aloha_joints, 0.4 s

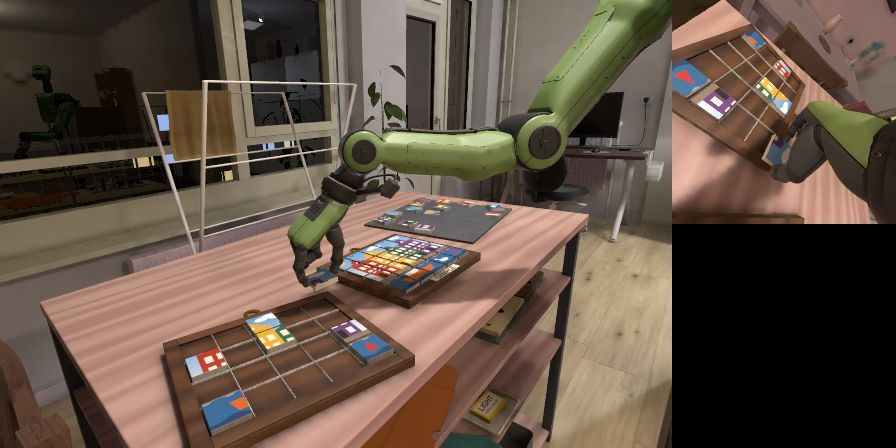R joints 34 -3 62 -66 -29, 647 -137 65, -5 -25 -97, 90 42 -15, 25, tips 14 19 124, 15 74 125, 7 45 63, -10 43 55. Torso joints 853. Base. Camera 652 468 335, -6 -96 -29, -100 8 -5
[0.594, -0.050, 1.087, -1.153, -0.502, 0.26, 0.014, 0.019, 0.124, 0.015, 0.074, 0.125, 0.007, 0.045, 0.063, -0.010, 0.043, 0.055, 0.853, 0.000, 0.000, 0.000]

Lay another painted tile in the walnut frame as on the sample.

[0.589, -0.048, 1.097, -1.158, -0.502, 0.10, 0.015, 0.031, 0.122, 0.016, 0.062, 0.123, 0.007, 0.045, 0.063, -0.010, 0.043, 0.055, 0.853, 0.000, 0.000, 0.046]
